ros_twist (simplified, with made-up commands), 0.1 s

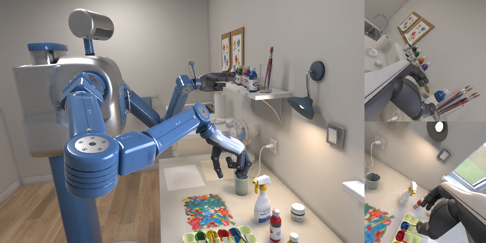R 611 -356 299, 0 0 -100, 100 -10 0, 49, tips 21 31 177, 33 101 178, 9 102 178, -14 57 94, -30 56 85. L 775 128 624, 93 -36 -4, -36 -93 0, 66, tips 21 -23 176, 34 -110 178, 9 -111 178, -14 -57 94, -30 -55 85. Camera 363 -1206 754, 8 96 -26, 99 -10 -7

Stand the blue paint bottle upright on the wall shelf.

right_twist: {linear: {x: 0.000, y: 0.000, z: 0.000}, angular: {x: 0.00, y: 0.00, z: 0.00}}
right_gripper: {position: 0.049}
right_thumb: {thumb_x: 0.000, thumb_y: 0.000, thumb_z: 0.000}
right_index: {index_x: 0.000, index_y: 0.000, index_z: 0.000}
right_middle: {middle_x: 0.000, middle_y: 0.000, middle_z: 0.000}
right_ring: {ring_x: 0.000, ring_y: 0.000, ring_z: 0.000}
right_little: {little_x: 0.000, little_y: 0.000, little_z: 0.000}
left_twist: {linear: {x: 0.000, y: 0.000, z: 0.000}, angular: {x: 0.00, y: 0.00, z: 0.00}}
left_gripper: {position: 0.066}
left_thumb: {thumb_x: 0.000, thumb_y: 0.000, thumb_z: 0.000}
left_index: {index_x: 0.000, index_y: 0.000, index_z: 0.000}
left_middle: {middle_x: 0.000, middle_y: 0.000, middle_z: 0.000}
left_ring: {ring_x: 0.000, ring_y: 0.000, ring_z: 0.000}
left_little: {little_x: 0.000, little_y: 0.000, little_z: 0.000}
